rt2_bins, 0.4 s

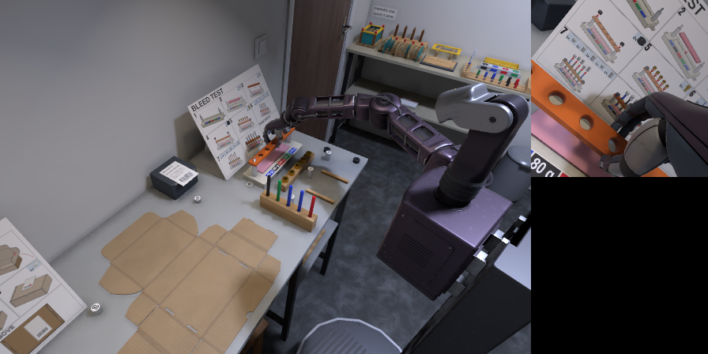R 682 -110 99, -1 -1 -100, 96 27 -1, 28, tips 13 18 105, 20 59 106, 5 59 105, -8 35 48, -18 35 43. Base. Camera -31 564 843, 54 -49 -69, -65 -76 3

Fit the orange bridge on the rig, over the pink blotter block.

0 128 128 128 128 128 128 136 128 117 130 128 136 129 129 135 130 128 127 129 128 127 129 128 128 128
